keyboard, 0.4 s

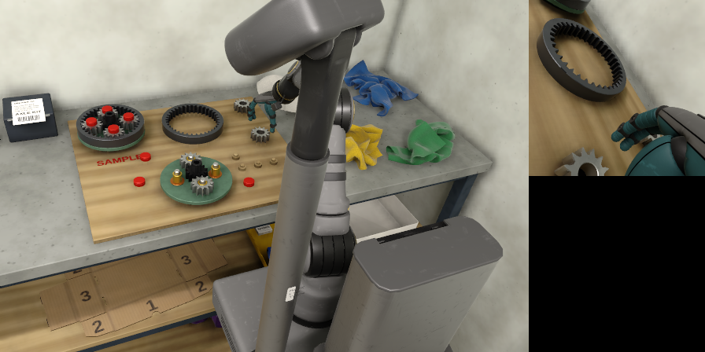R 67 751 1153, 1 100 0, -72 0 70, 66, tips 13 0 105, 20 78 105, 5 78 105. Base. Camera 814, 6 63 77, 100 -10 0

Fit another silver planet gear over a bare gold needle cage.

> a2 f26
